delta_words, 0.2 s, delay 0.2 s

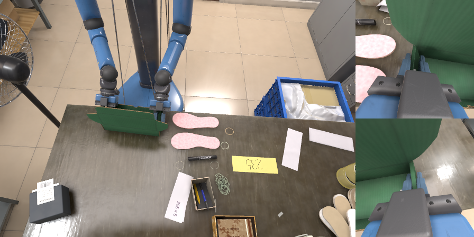R -306 939 485, -12 64 -76, -99 -3 13, 15. L -48 926 455, -8 60 -80, -99 2 11, 24. Base. Camera 973, 4 88 47, 100 -5 0

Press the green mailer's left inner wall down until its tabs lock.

R left 1 down 9 near 2 tipnear 1 close 2 L right 1 down 2 near 2 tipaway 0 close 8 B500500500
